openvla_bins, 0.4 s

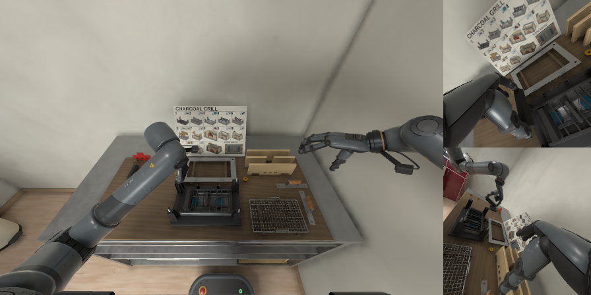R 334 38 515, -26 57 78, -82 -55 13, 96, tips 17 -13 122, 29 106 123, 6 107 125, -18 107 121. L -162 95 591, -1 88 47, 10 47 -88, 54, tips 16 1 124, 28 -94 126, 6 -44 64, -13 -42 56. Base. Head 0 45. Camera 694, 0 -71 -71

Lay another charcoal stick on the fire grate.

128 128 128 128 128 128 255 128 128 128 128 128 128 128 128 128 128 128 128 167 164 108 149 126 126 106 129 128 129 128 128 128 128 127 127 128 127 128 128 128 128 128 128
